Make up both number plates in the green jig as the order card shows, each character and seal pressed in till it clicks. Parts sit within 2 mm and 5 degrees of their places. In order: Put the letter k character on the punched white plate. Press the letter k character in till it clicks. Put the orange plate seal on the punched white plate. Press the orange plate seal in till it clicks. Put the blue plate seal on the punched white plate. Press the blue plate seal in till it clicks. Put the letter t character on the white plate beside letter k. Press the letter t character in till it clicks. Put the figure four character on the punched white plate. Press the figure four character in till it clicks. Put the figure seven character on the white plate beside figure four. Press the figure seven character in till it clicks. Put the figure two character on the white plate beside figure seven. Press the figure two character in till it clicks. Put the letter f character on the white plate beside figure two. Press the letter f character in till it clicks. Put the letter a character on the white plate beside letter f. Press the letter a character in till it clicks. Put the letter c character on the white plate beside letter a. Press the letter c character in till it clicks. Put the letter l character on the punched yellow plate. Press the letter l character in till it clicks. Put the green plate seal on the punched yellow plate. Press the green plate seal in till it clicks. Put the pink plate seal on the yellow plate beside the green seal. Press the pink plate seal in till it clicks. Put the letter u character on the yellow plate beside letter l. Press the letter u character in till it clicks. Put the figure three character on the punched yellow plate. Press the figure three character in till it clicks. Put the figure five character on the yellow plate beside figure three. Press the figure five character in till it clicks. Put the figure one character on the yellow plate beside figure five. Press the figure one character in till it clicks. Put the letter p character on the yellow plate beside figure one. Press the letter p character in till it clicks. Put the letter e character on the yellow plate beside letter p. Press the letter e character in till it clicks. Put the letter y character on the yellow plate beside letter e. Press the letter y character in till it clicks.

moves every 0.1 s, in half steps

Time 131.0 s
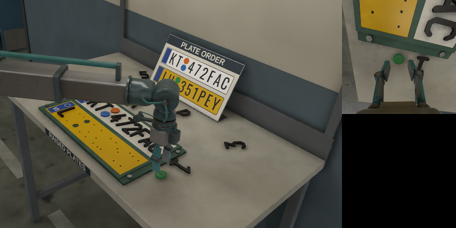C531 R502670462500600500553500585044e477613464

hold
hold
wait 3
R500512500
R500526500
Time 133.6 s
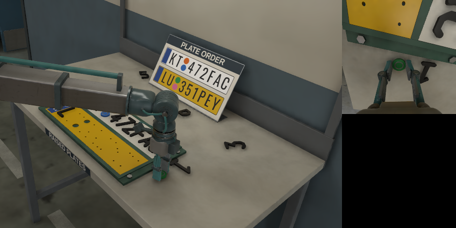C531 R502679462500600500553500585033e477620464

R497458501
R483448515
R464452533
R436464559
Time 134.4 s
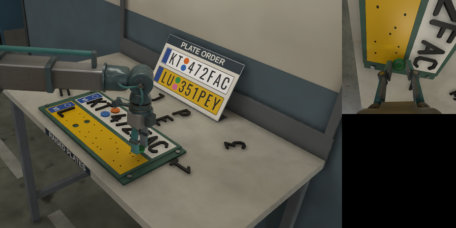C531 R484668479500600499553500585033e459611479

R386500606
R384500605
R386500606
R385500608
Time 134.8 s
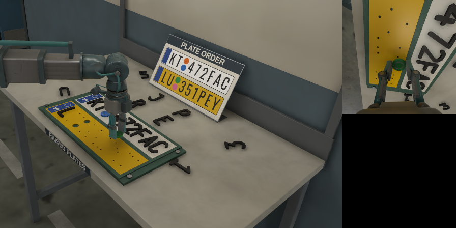C531 R464668497500600499553500585033e439611494

R385502608
R383502607
R387502604
R400508592
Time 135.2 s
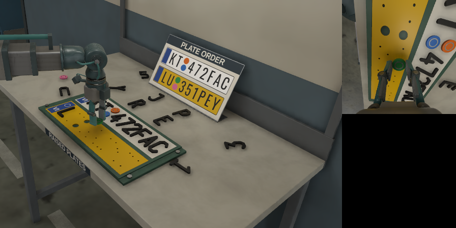C531 R443668518500600499553500585033e421611509

R417516575
R443520553
R465516534
R483510517
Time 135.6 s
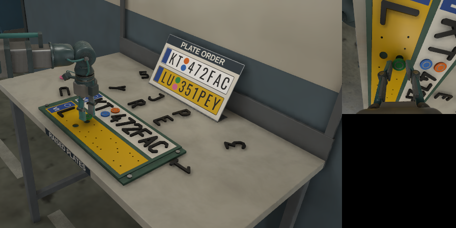C531 R433671526500600500553500585033e410613517

hold
hold
hold
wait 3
R502508501
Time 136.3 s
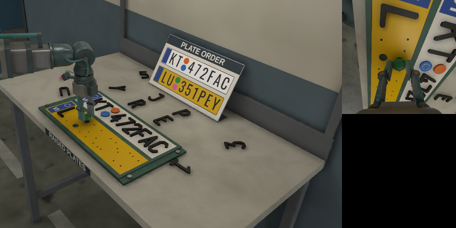C531 R432672527500600500553500585033e410614517

R502514501
R502518501
R500516500
R500514500
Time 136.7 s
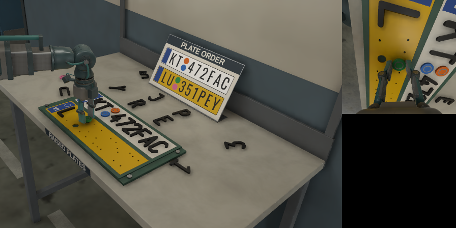C531 R433674527500600500553500585033e410616517

R500512500
R500510500
hold
hold
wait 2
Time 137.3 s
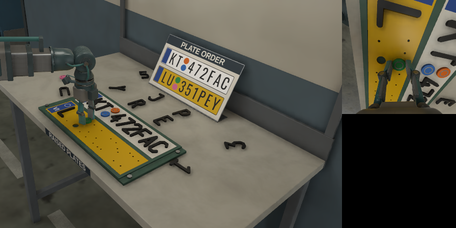C531 R433676527500600500553500585033e410617517

R500502500500500500510
R500502500500500500509
hold
hold
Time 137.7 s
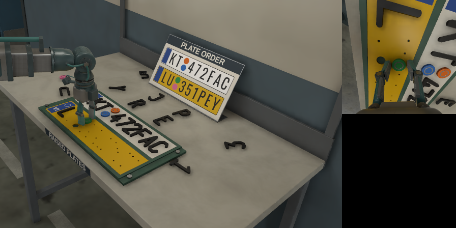C531 R433676527500600500553500585042e410617517

R500494500
R500486500
R500484500
hold
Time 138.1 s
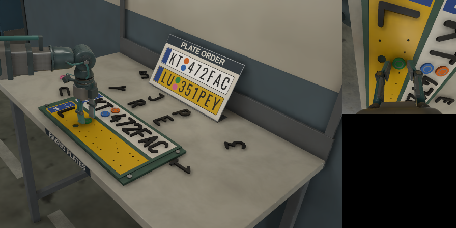C531 R433674527500600500553500585042e410616517

hold
R500498500
R500498500500500500480
hold
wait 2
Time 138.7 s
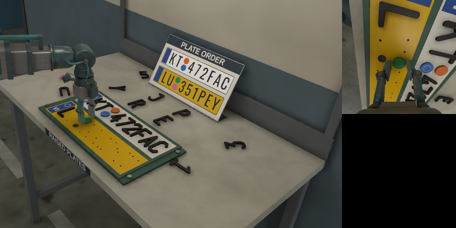C531 R433674527500600500553500585035e410615517

hold
hold
R500504500
R500510500
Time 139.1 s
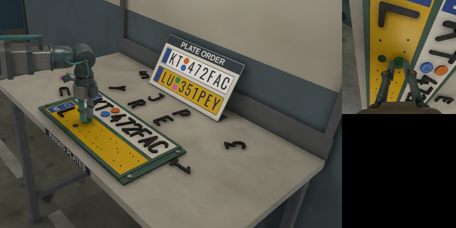C531 R433674527500600500553500585022e410616517

R500518500
R500528500
R500532500
hold
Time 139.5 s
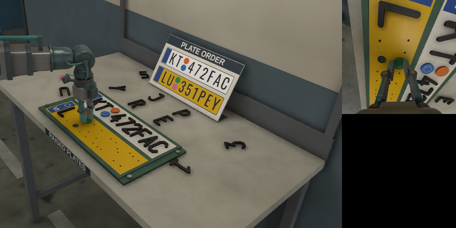C531 R432675527501600500553499585023e410616517

R502532501
hold
hold
R502508501
R500488504499502502500
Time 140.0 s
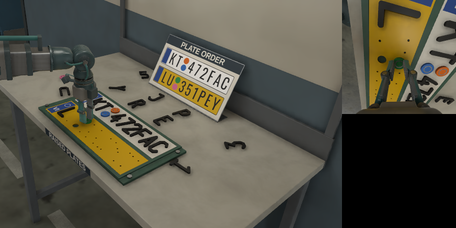C531 R432675527501600500553499585023e410616517

R491472522499506502503
R477462549500512500522
R457464582500520500500
R443478613500528500500
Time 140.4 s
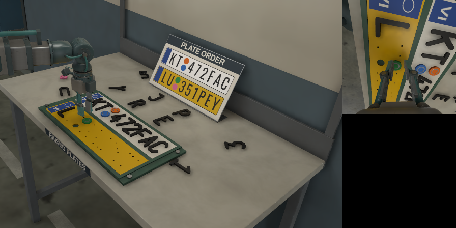C531 R429670534500600500558500582031e407612523

R433488633500532500500
R427494645500536500500
R424498651500536500500
R424502653502538501500
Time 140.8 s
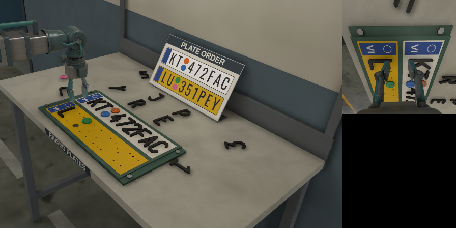C531 R418668558501600499573500569044e398611543

R424502653502538501500
R424502651502538501500
R424500653502538501500
R424500653502538501500
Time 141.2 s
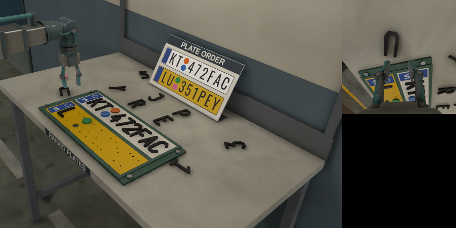C531 R407668580501600499585500553044e388611565

R425500653502536501500
R427502650502536501500
R435508634502532501500
R445514609502528501500
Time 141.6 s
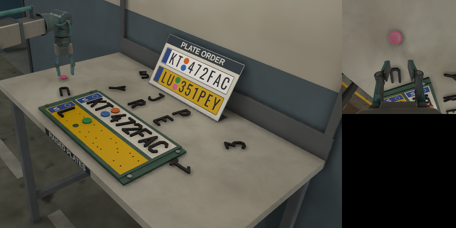C531 R393668609501600500595499532044e379611588

R462514575501520503500
R477512547
R489508524
R496504509500502500500
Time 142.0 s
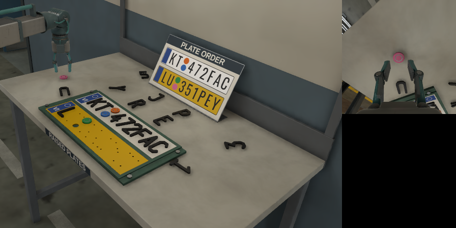C531 R387671619500600500597500523044e376613597

hold
R500500500
hold
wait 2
R500512500
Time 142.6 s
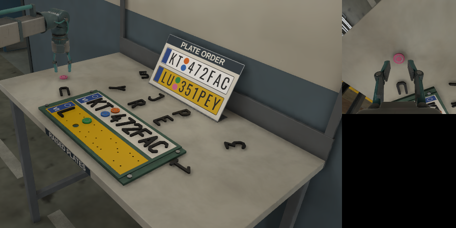C531 R387671620500600500597500523044e375613598

R500524500
R499534502
R499536502
R500532500
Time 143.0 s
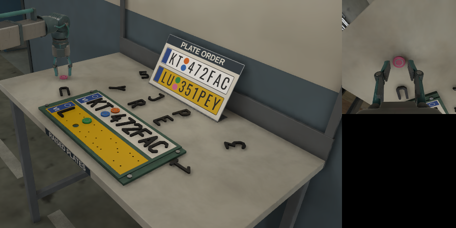C531 R387675620500600500597500523044e375617598

R500524500
R500516500
hold
hold
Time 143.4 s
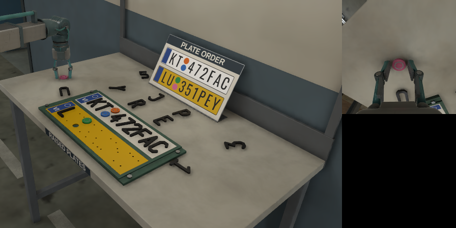C531 R387679620500600500597500523044e375620598

hold
R500500500500500500460
R500500500500500500460
R500500500500500500460
hold
R500500500500500500463
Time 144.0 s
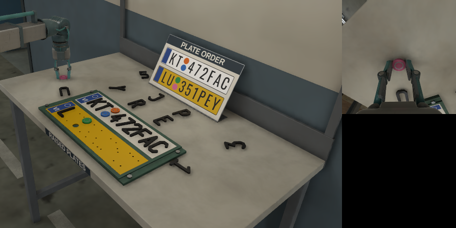C531 R387679620500600500597500523033e375620598

hold
hold
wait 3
R500478500
R501458496
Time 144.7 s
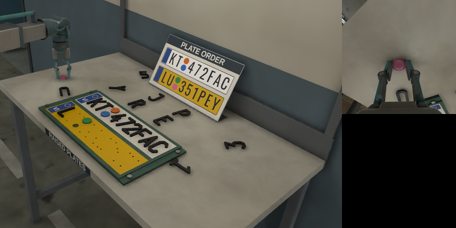C531 R387679620500600500597500523033e375619598

R509448478500502500500
R516452453500504500500
R529464419500506500500
R539476393500508500500
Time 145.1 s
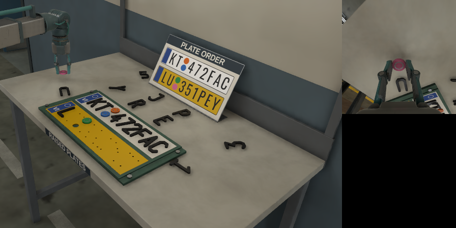C531 R390670613500600500598500521033e377613592

R547486372500510500500
R552494361500510500500
R553498358500510500500
R554500356500510500500
